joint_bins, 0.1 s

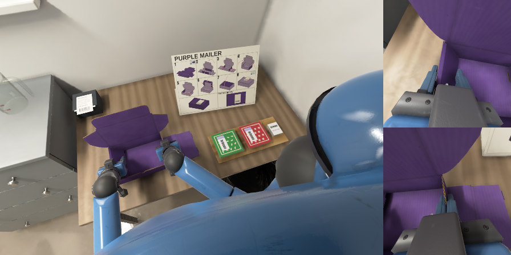R joints -32 -12 105 -26 -56 38, 476 -68 815, 70 0 -71, 1 -100 0, 6. L joints -11 -17 112 -5 -53 8, 476 151 825, 68 -7 -73, -9 -100 1, 46. Torso joints 689. Base. Camera 89 -28 1599, 46 -21 -86, -42 -91 0

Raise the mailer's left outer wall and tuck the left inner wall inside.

128 128 128 128 128 128 0 128 128 128 127 128 129 124 128 128 128 128
